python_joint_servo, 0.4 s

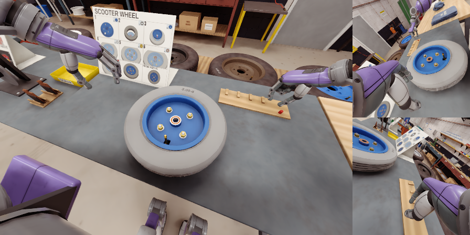R joints 119 58 -87 88 108 -57 -33, 581 -223 101, 1 1 -100, 54 84 1, 10, tips 15 29 125, 15 65 126, 6 44 74, -10 40 66. L joints 148 99 -96 125 112 -74 -22, 373 317 197, 0 0 -100, -64 76 0, 60, tips 15 -9 124, 21 -85 125, 4 -84 125, -12 -85 122. Torso joints 343. Base. Head 19 55. Camera 179 24 412, 55 19 -81, 33 -94 0
right.servo_j([2.076, 1.004, -1.523, 1.532, 1.880, -0.994, -0.579])
right.gripper.move(0.010)
right.move_thumb(0.015, 0.029, 0.125)
right.move_index(0.015, 0.065, 0.126)
right.move_middle(0.006, 0.044, 0.074)
right.move_ring(-0.010, 0.040, 0.066)
left.servo_j([2.592, 1.731, -1.670, 2.179, 1.961, -1.299, -0.386])
left.gripper.move(0.060)
left.move_thumb(0.015, -0.009, 0.124)
left.move_index(0.021, -0.085, 0.125)
left.move_middle(0.004, -0.084, 0.125)
left.move_ring(-0.012, -0.085, 0.122)
torso.move(0.343)
base.move(0.000, 0.000, 0.000)
head.move(0.333, 0.951)

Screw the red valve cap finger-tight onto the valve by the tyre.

right.servo_j([2.015, 0.974, -1.517, 1.257, 1.945, -0.986, -0.743])
right.gripper.move(0.009)
right.move_thumb(0.015, 0.030, 0.125)
right.move_middle(0.006, 0.044, 0.075)
right.move_ring(-0.010, 0.040, 0.067)
left.move_ring(-0.012, -0.084, 0.122)
